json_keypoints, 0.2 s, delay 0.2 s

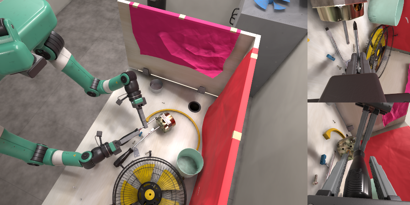R 430 88 845, 57 82 -5, 37 -20 91, 46. L 453 140 848, 58 -57 -58, 51 -30 81, 6. Base. Camera 641 -186 1714, -20 46 -86, 92 39 0
{"right": {"points": [361.3, -10.3, 851.5, 417.5, 94.7, 815.3, 441.9, 81.5, 875.6]}, "left": {"points": [383.1, 208.3, 917.9, 459.8, 136.7, 858.4, 446.7, 144.2, 837.9]}, "base": [0.0, 0.0, 0.000]}

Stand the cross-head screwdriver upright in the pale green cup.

{"right": {"points": [364.4, -7.5, 852.1, 427.7, 93.8, 834.1, 436.7, 89.0, 858.4]}, "left": {"points": [383.5, 208.9, 917.8, 458.7, 138.0, 856.2, 448.5, 143.9, 840.1]}}
